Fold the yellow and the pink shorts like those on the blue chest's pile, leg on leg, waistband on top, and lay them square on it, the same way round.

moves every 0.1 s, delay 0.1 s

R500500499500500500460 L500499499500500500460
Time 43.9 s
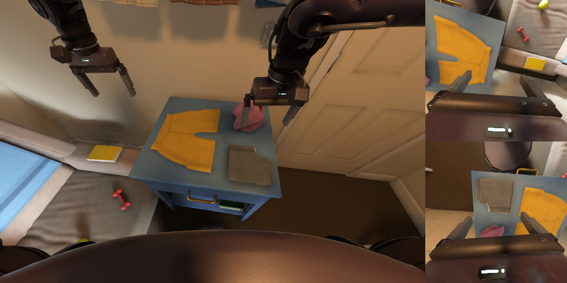C553 R533577323500600500400500498110e591500274 L416572351500600500400500498110e403502277

R498502498500498500460 L501502498500502500460
R495505498500495500460e495498502 L502506498500506500460
R493508498500493500500e493497503 L502509498500508500460e501500501
R492510498500492500500 L502511498500510500460
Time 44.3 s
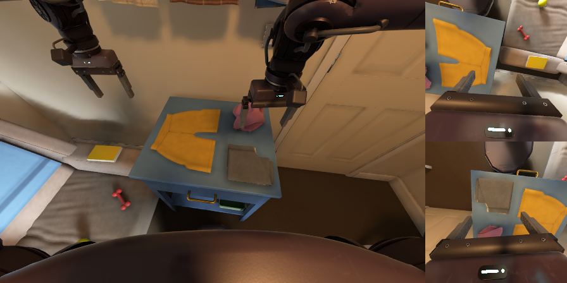C553 R531579323500600500400500492110e589500275 L416575351500600500400500506079e403502277

R490511498500491500500 L503512498500511500466
R489512499500490500460 L503513498500512500500
R488514498500490501462 L504514498501513500500
R488514497501489501500 L504515497501513500500
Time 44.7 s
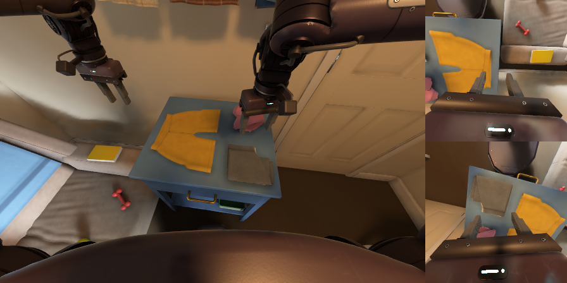C553 R526585322500600499403500477055e587501279 L417581351500600500403500524045e401503277

R488515498501488500500 L504516497500514500500
R487515498500488500500 L504517497500515500500
R486516498500487500500 L504518498500516500500
R485516498500487500500e486501510 L504518498500516500500
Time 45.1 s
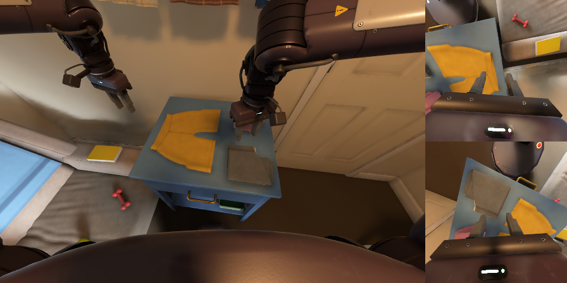C553 R520592322500600500409500459046e583502283 L419589350500600500411500545045e399506278

R485517498500487500500e485502511 L504518497500516500500
R485517498500486501500e486504512 L505518497500517500500e494512507
R485518497500486501500 L505519498501517500500e492517509
R485518498501486500500 L505519498500517500500e493516508
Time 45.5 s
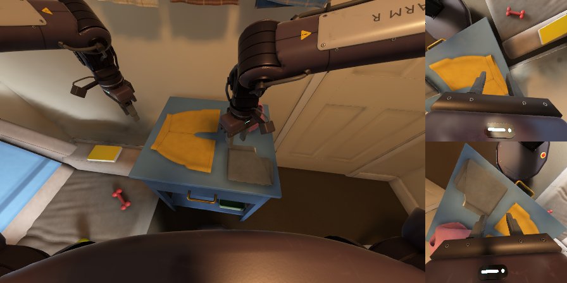C553 R513600321500600499419500441046e577503288 L421597350500600500425500567045e397510280

R485518498501485500500 L505519497500517500500e496513508
R485518497500485501500 L505519497500517500500e497511507
R485518497500486501500 L505519497500517500500e497513508
R485517498500486500500 L505519498501517500500e497515508
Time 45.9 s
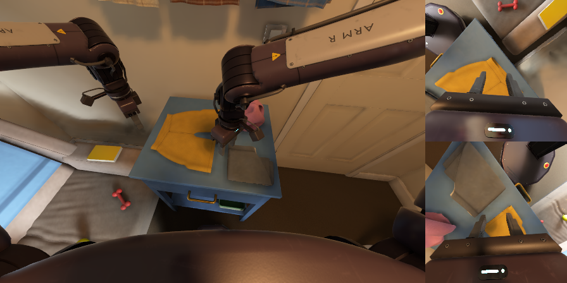C553 R506608321500600500434500425046e569505293 L423606349500600500446500584045e394516282

R485517498500486500500 L504519498500517500500e497516508
R485517497500487500500 L504518498500517500500e499513508
R486517498501487501500 L505518498500516500500e499512507
R487516498501487501500 L505517497500515500500e499513507
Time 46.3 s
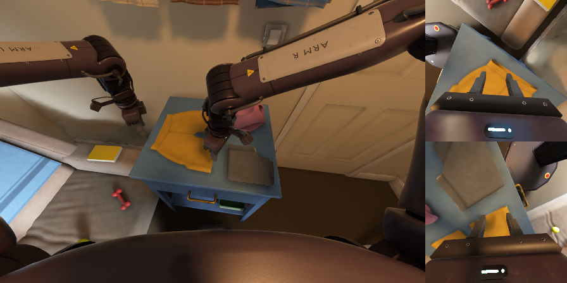C553 R499617320500600500454500411046e562508297 L425616349500600500472500596045e393521285

R488515498500488500500 L505516497500515500500e499512506
R488515498500488500500 L505516498501514500500e500511506
R488514498500489500500 L504515498501513500500e499513506
R489513498500489500500 L503514498500513500500e500512506
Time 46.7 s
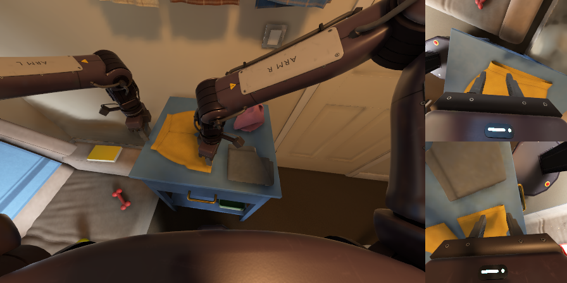C553 R494623320500600500468500405046e554511299 L426622348500600500490500600045e392527286

R490512498500490501500 L503513498500512500500
R491511498501491501500 L504512498500511500500
R492510499501492500500 L504510498500510500500e501510505
R493509498500493500500 L503509498500509500500e500511504
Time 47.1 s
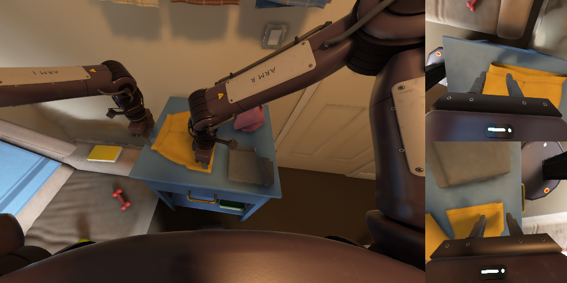C553 R489628319500600500482500402046e548514301 L427628348500600500508500600045e392530288

R495506498500495500500 L502506498500506500500e500508503
hold
L501499499
hold
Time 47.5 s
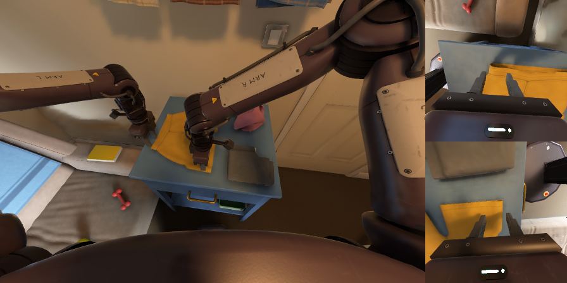C553 R488630319500600500487500401046e547514301 L428630348500600500513500599045e392532288

R501499499
hold
hold
R501499499 L501499498
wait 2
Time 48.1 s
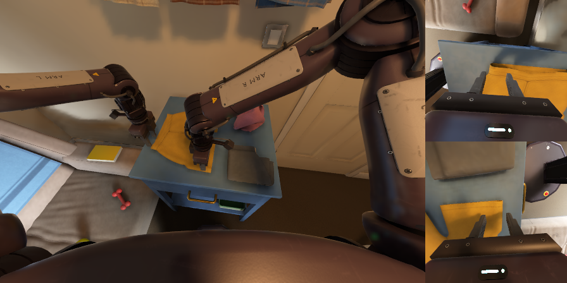C553 R488630319500600500487500401046e547514301 L428630347500600500513500599045e392532288

hold
R501503498 L501503498
R501508498 L502507498
R501512498 L502511498
R501513498 L502513498
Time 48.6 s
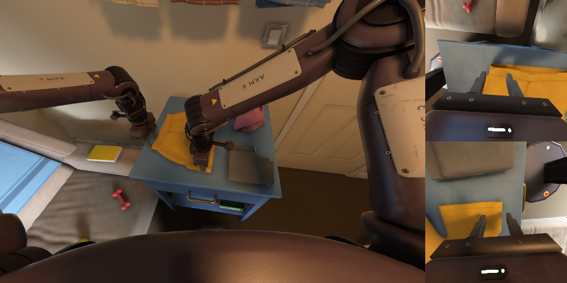C553 R488632319500600500487500401046e546516302 L428632347500600500513500599045e392533289

R501513498 L502514497e499515504
R501513498 L502513498
R501512498 L501511498
R501510498 L501508498
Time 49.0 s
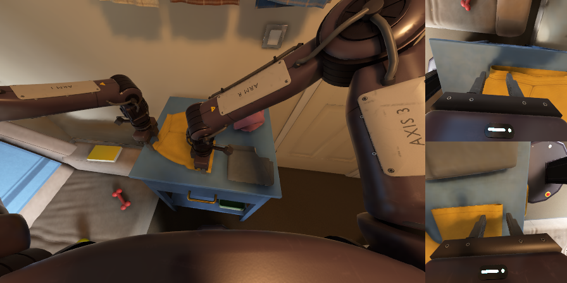C553 R488639318500600500487500401046e545520304 L428639346500600500513500599045e391538290

R501505499500499501500 L501504498
hold
R501499498500500500500 L501499499
hold
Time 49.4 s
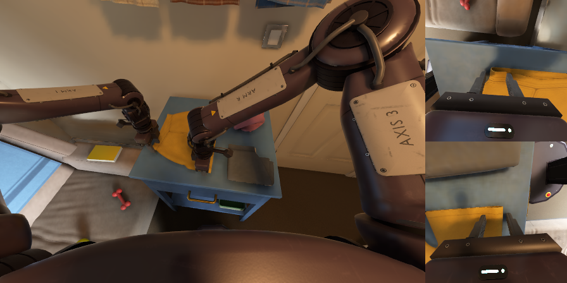C553 R488640318500600500487500401046e544521305 L428640346500600500513500599045e391539290

hold
R501500500 L501500499
R501501500 L501501499
R501502499
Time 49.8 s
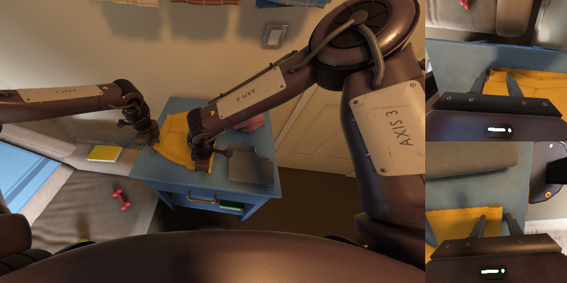C553 R488641318500600500487500401046e544522305 L429641346500600500513500599045e391539290

R501502499 L501500499
R501502499 L501501499
L501502499
R501501499
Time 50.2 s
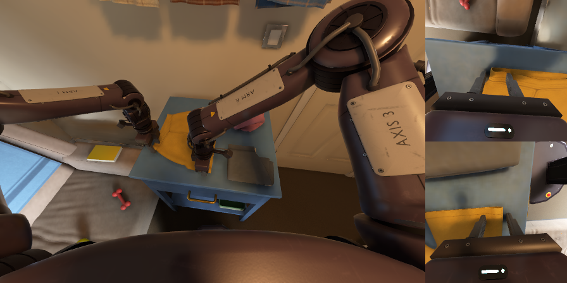C553 R488642318500600500487500401046e544522305 L429642346500600500513500599045e391539291

L501501499
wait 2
R501501499500500500460 L500501499500501500460
R501501499500500500460 L500501499500501500460
R501501499500500500460 L501501499500500500460
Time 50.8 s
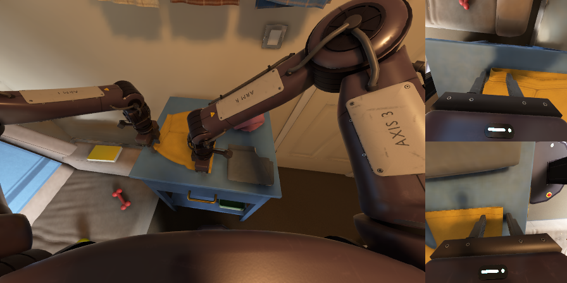C553 R488642318500600500487500401046e544522305 L428642347500600500514500599045e391540291

hold
L500501498499500500462
R501501498499500500490 L500501497
R501501497499500500490 L500502497500500501500
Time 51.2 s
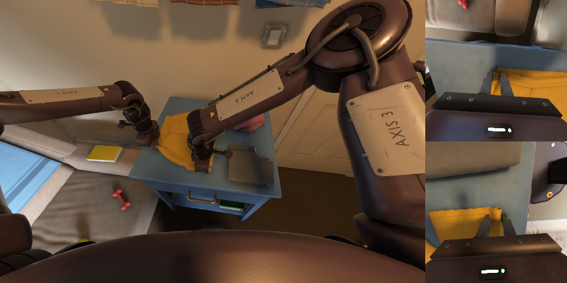C553 R488642319500600501487501401012e544522305 L428642347501600500513500599008e391540290

R501502497499500500495
hold
R502501500
hold
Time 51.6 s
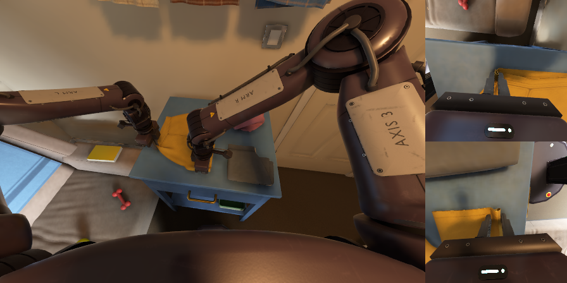C553 R488642318500600500487500401011e544522305 L429642347500600501514499599007e391540291

hold
hold
R501502498
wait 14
R501497498 L500499498
R501491498 L500495498499500500500
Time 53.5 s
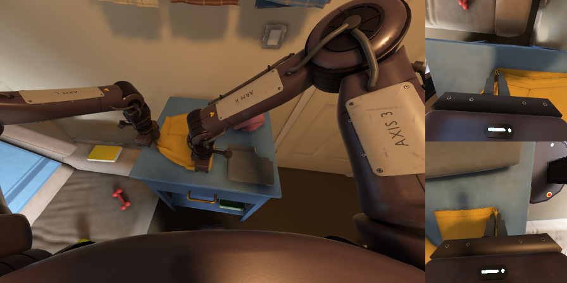C553 R488642318500600500487500401004e544522305 L428642347500600501514499599007e391539290

R501486499 L500492498
R501484498 L500489498
R501483498 L501488498
R501483499 L501489498
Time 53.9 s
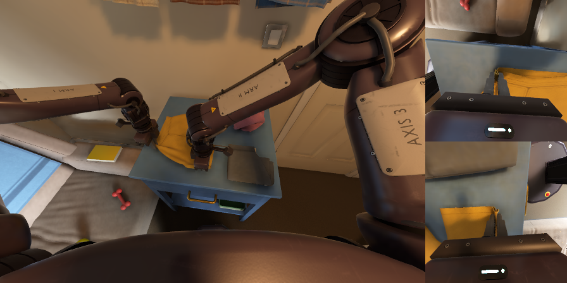C553 R488635318500600500487500401004e546518303 L428638346500600500514500599007e390538289

R501484498 L501490498
R500486498 L501491498499499500500
R500488498 L500493497
R500490497e499493496 L500494496
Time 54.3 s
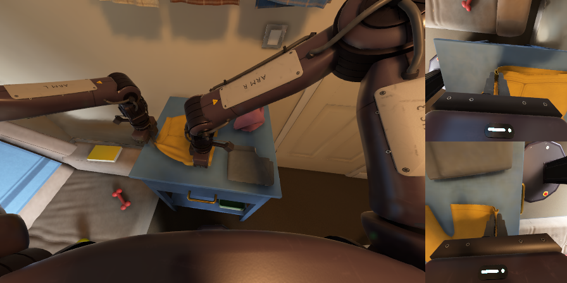C553 R487629318500600500487500401004e548515302 L428634346500600499513501599007e390536288

R500490495 L501495494
R500490493 L501495493
R500490491 L500495491
R500491490 L500495489
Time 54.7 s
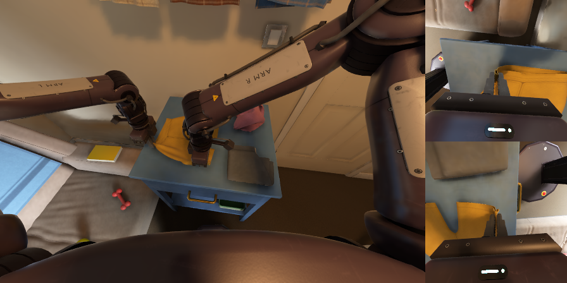C553 R487625316500600500487500401004e548512300 L428632343500600499513501599007e388536287

R501492488 L501496487
R500492486 L500496486
R500492485 L500496485
R500493483 L500496484
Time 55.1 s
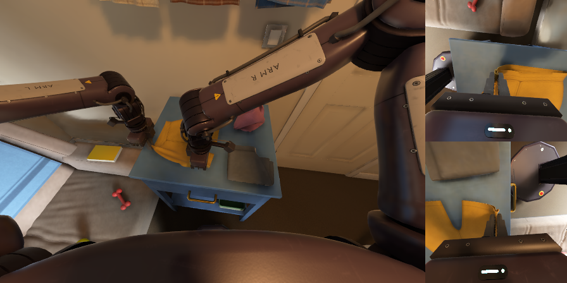C553 R487622310500600500487500401004e550510299 L428631338500600499513501599007e385536283

R500494482 L501497483
R500495482 L500497482
R500496481e498496497 L500497481e494498491
R500496480 L500498481
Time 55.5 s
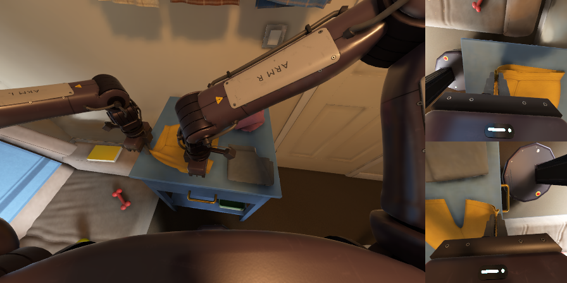C553 R486619303500600500487500401004e550508298 L428630331500600499513501599007e381535278

R500496480 L500498481
R500498482 L500498482
R500498483 L501499484
R500499483 L501499484
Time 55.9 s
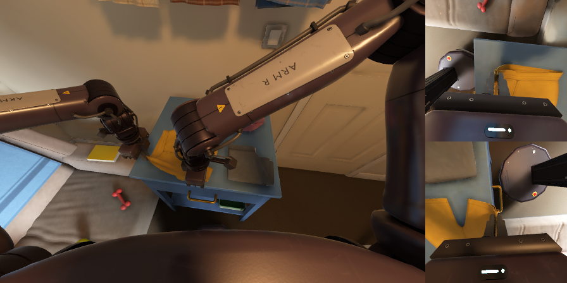C553 R486618295500600500487500401004e550508297 L428629323500600499513501599007e378536274

R500499484 L501499485
R501499486 L500499487
L500499492
R501500497
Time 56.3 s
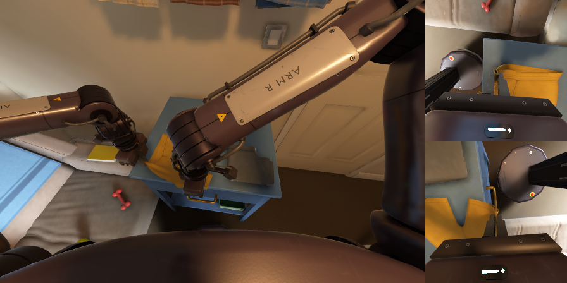C553 R486618289500600500487500401004e549508297 L427629317500600499513501599007e376537271

hold
hold
hold
R502495504 L502497501
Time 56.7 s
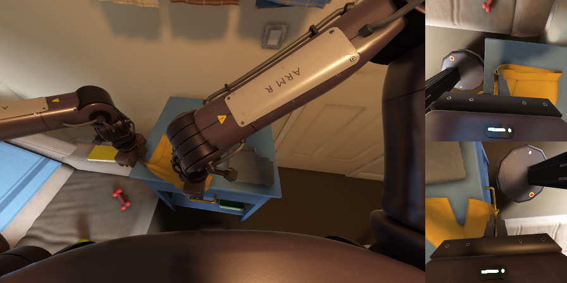C553 R486618289500600500487500401004e549508297 L427629317500600499513501599007e376537271

R503492509e505495496 L502494503500501500500
R504490512e506494495 L503492505
R504490513500501500500e507495497 L503492506
R504490514 L503492506
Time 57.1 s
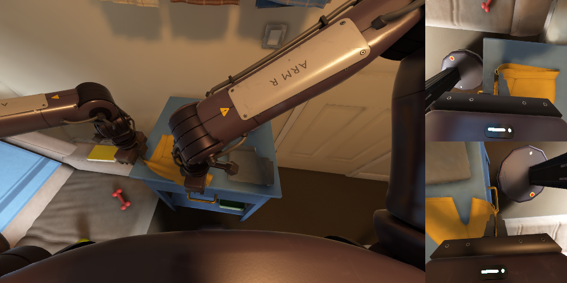C553 R486615294500600500487500401004e552505296 L428627319501600499514501599007e377536272

R505490515 L503492507501501501500
R505490517 L503491508
R505490517500501500500 L504491508500501500500
R505490518 L504492508
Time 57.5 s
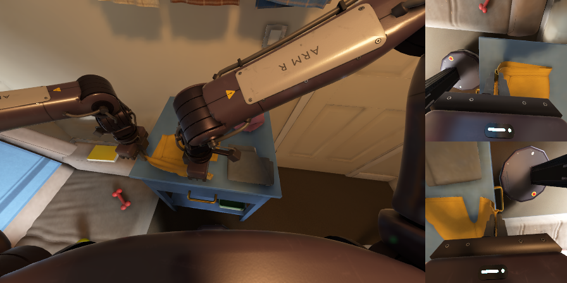C553 R488610302500600499486499401004e555504295 L429623324500600500515500599007e379534275

R505491519501501500500 L503493508500501500500
R505492519 L504493509
R505493519e500497497 L504493510e508493508
R505494520500501500500 L504495510501501500500
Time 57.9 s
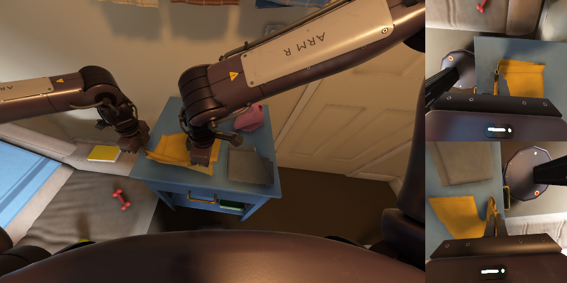C553 R490607311500600500485500401004e557503293 L431620328500600499516501599007e381532277

R505495521 L504495510
R505496520500501500500 L503496511500501501500
R506498521 L503497511500501501500
R506500521501501500500 L503499511
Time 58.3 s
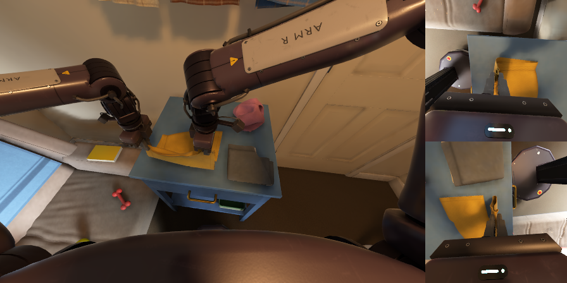C553 R492605319500600499483499401004e557503294 L432619333500600500517500599007e384530281

R506501521 L504500512
R505503521e493503503 L503501512
R505506522 L503502512
R506507522 L503503513
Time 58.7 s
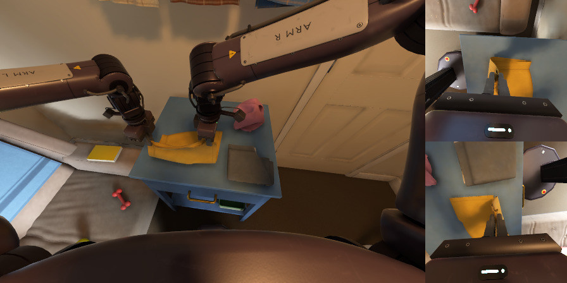C553 R494607329500600500483500402004e555505295 L432620338499600500517500598007e388530284

R506509521 L503503513
R505510520 L503503512
R505511519 L503504512
R505510518 L503504512
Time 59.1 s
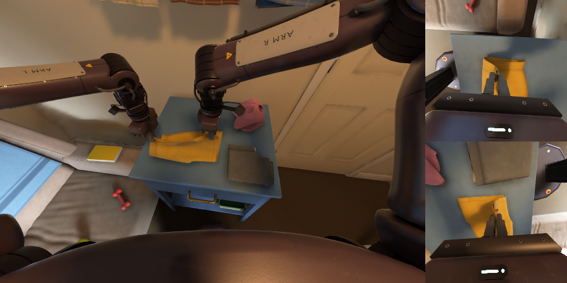C553 R496611339500600500483500402004e552509298 L433622344500600500517500598007e391531288

R505511517 L503504511
R504511516 L503504510
R504511515e495517510 L502505509
R503511514e498521512 L502506509
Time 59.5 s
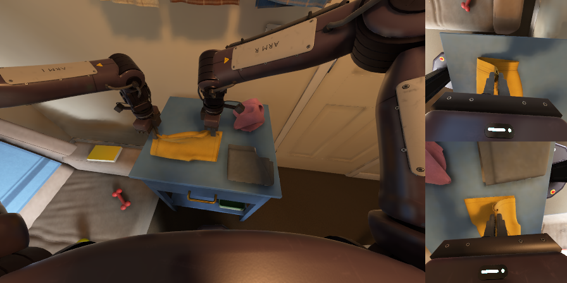C553 R497617348500600500483500401004e550514301 L434624350499600500517500598007e395532291

R504512513e497521511 L503506508
R504512512e495517509 L503506508e510501508
R503512511e495517508 L502506507
R503512510e495519508 L502506507
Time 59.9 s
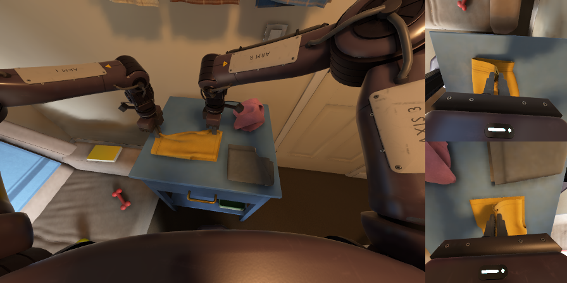C553 R498623353500600500483500402004e550522305 L435628354500600500518500598007e398533294

R503513509 L502507506
R503513508 L501507505
R502512507e494516506 L501507505
R502511506e495517506 L502506504
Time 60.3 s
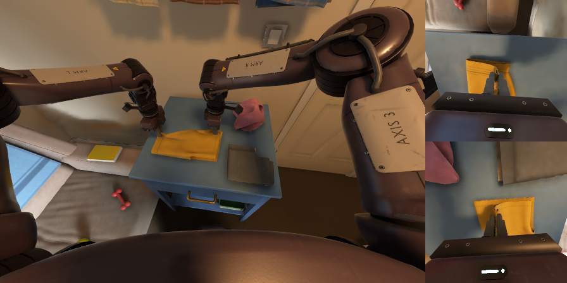C553 R499628357500600500483500402004e549528307 L435630356500600500517500598007e401535296

R503511506e495516505 L502505504
R502510505 L502505503
R502508503 L501505502
R502505501 L501503501
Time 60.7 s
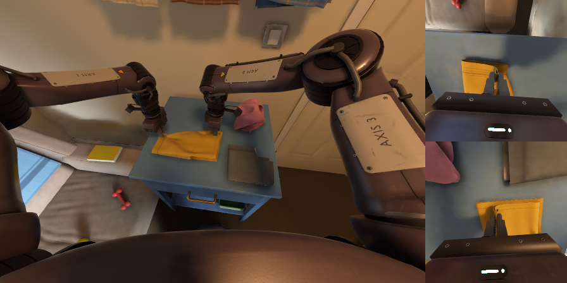C553 R499633360500600500483500402004e547532309 L436633358500600500518500598007e402537298

hold
L501498499
hold
hold
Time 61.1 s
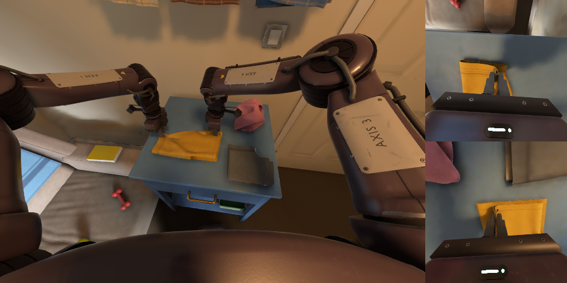C553 R500634360500600500483500402004e547533309 L436634359500600500518500598007e402537298

hold
hold
R501499499
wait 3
R502502500 L501501499
R502505502 L502503500
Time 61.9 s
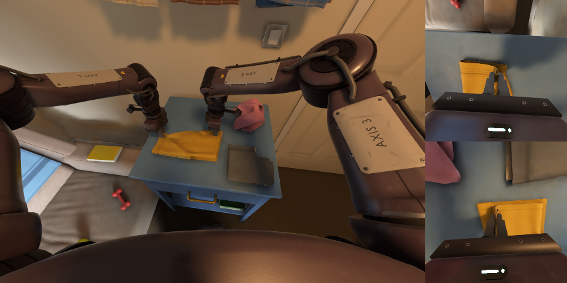C553 R500634361500600500483500402004e547533309 L436634359500600500517500598007e403537298

R503507503e496513503 L503505500
R503508503e498515503 L503505500500500499500
R504507503e496514503 L503505499
R503505502e494510502 L502503499
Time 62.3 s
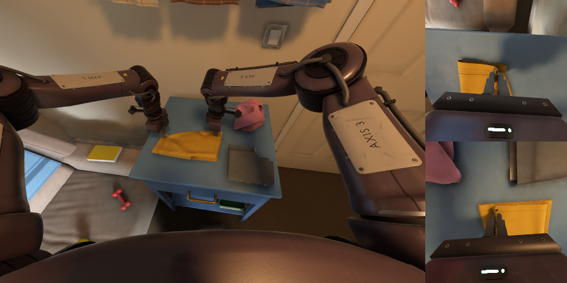C553 R500637362500600500483500402004e547538310 L437636359500600500517500598007e403538298

R502503500e494506501 L501501499
R501501499e495503500
R501499499 L501499499
hold
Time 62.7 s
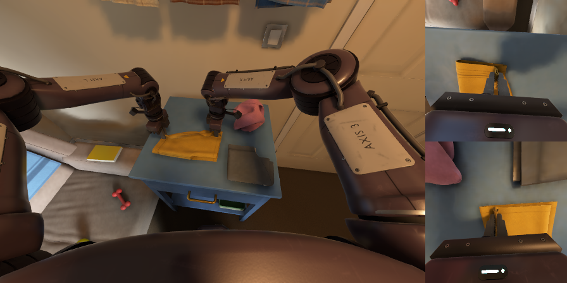C553 R501638363500600500483500402004e547538310 L437637360501600500517500598007e403539299

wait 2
R501499499500500500531 L501499499500500500528
hold
R501500498
hold
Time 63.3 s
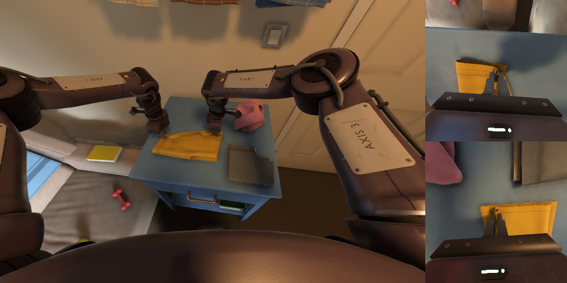C553 R501638363500600500483500402018e547538310 L437637360501600500517500598009e403539299

hold
hold
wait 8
R502499498
hold
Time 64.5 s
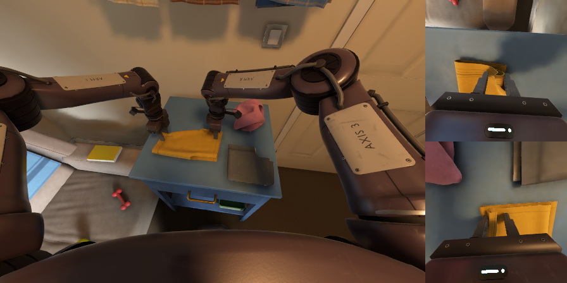C553 R501638363500600500483500402035e547538310 L437637360501600500517500598035e403539299

hold
hold
R501499503 L501499502
R502499507 L502498506
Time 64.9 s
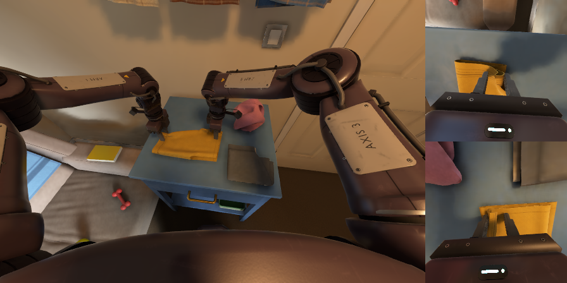C553 R501638364500600500483500402035e546538310 L437637360501600500517500598035e404539299

R503498509 L502497508500500501500
R504497509 L502496508
R503495508e492510501 L503495507
R502493506500499501500 L502493505
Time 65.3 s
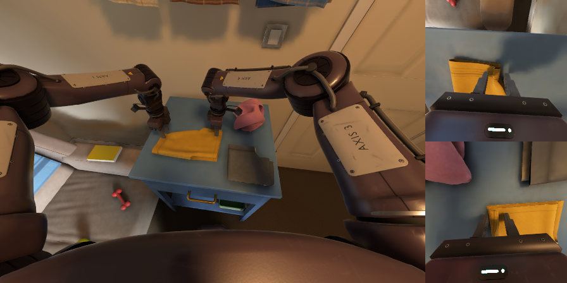C553 R502637368500600500483500402035e544540310 L438636364500600500517500598035e408539301

R501491503 L501491503
R501488500500500500500 L501488501
R501482498 L500482499
R500477496 L500478498
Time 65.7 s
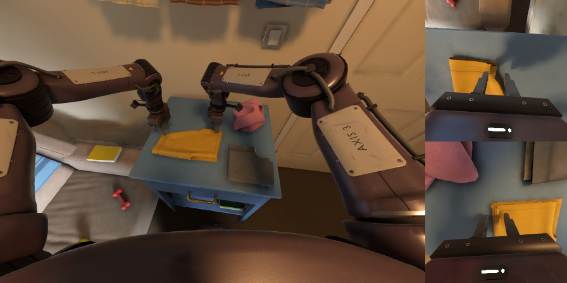C553 R502632369500600500483500401035e544539310 L438631365500600500517500598035e408537300

R500474495 L500475497
R500472494 L500473496
R500474493 L500475496
R500478493 L500479496
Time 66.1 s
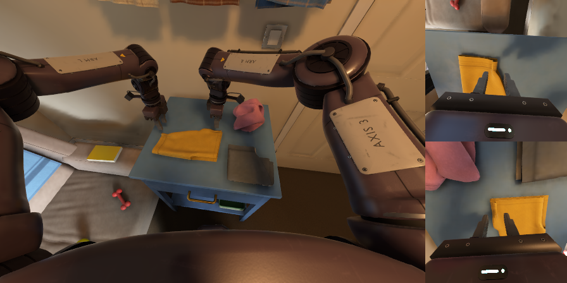C553 R501621368500600500483500401035e546532308 L437621365500600500517500598035e407532299

R501487495 L500488497
L500496498
hold
hold
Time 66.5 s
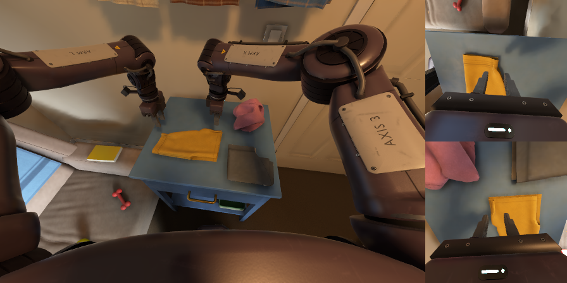C553 R501618367500600500483500401035e546530308 L437618364500600500517500598035e407530298

R501499498 B501501500
B507506500
L501499499 B516515500
B523522500
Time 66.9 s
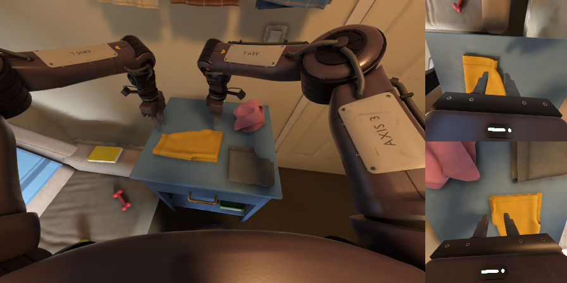C553 R500617367499600500483500401035e544530310 L437617365499600500517500598035e405531300

B524523500
B518517501
hold
hold
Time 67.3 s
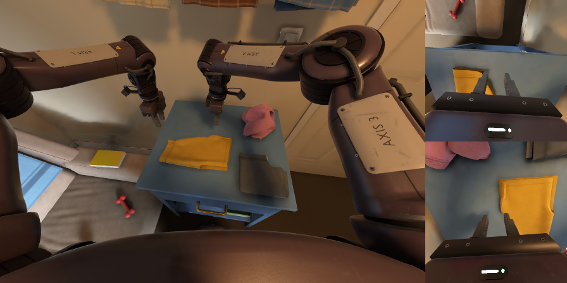C554 R502618365500600499483499401035e549530305 L438619363501600499517501598035e409530296

L506494493501500501500
L502498498
hold
hold
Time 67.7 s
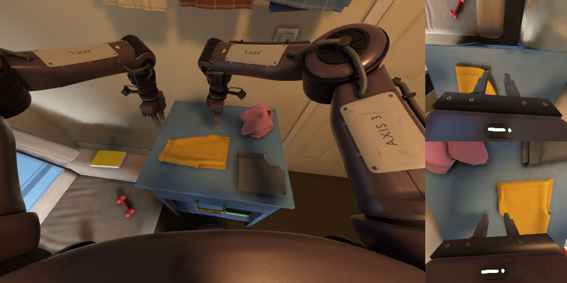C553 R501618367499600500483500401035e545530309 L437617365499600500517500599035e406531299

hold
hold
hold
hold
